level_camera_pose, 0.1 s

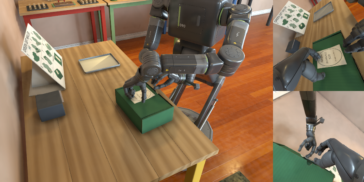R 87 567 830, -82 34 -46, -31 -94 -14, 14, tips 15 32 124, 24 61 126, 7 62 125, -10 40 66, -22 39 59. L -1 579 745, 9 99 -8, 77 -12 -63, 52, tips 15 -13 124, 24 -80 126, 6 -80 125, -10 -40 66, -21 -39 60. Base. Camera 1463, 0 59 81, 100 1 0
R522642457418534454469406486014t500500500i500500500m500500500r500500500l500500500 L500645436509599492577488437052t500500500i500500500m500500500r500500500l500500500 B500500500

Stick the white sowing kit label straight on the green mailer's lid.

R522642458418535454468406485015m500499500r500500499l501500500 L500646436511599491577486437056i501496500m499496501r499500500
